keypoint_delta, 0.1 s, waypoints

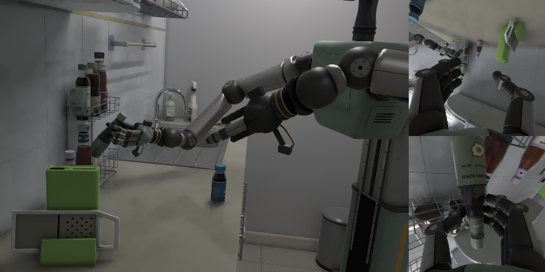R -299 304 1331, -82 -20 -53, 44 36 -82, 30, tips 0 -28 144, 23 24 147, 0 20 147, -23 14 146. L 53 183 836, -67 52 52, -54 14 -83, 60, tips 0 40 145, 23 -37 146, 0 -38 147, -23 -38 146. Base. Camera 502, 1 22 97, 100 -6 0

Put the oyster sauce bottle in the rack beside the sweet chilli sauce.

R488514500503519490491506514t500526490i500480494m500482494r500490495 L501500500498500497503499504t500499500i500500500m500499500r500500500 B500500501
